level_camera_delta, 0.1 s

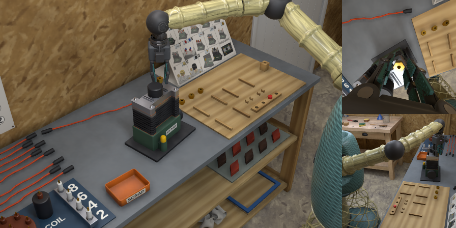R -53 957 1454, 0 100 0, 100 0 8, 34. Camera 1197, -1 62 79, 100 1 0

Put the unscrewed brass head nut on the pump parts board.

R500499500500553500500
